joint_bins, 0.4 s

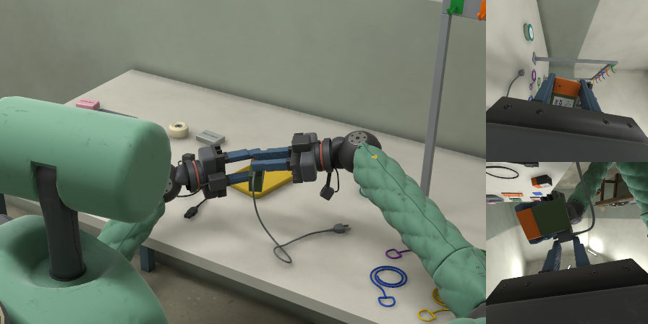R joints 75 11 -74 82 -34 61 98, 712 295 206, -56 81 -17, -80 -58 -15, 24. L joints 10 26 10 124 -115 44 59, 754 341 165, 85 -51 7, -14 -10 98, 45. Torso joints 508. Camera -350 -678 995, 63 61 -48, 69 -72 0

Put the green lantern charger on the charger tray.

129 129 127 129 127 126 129 97 128 127 128 128 127 128 130 80 128
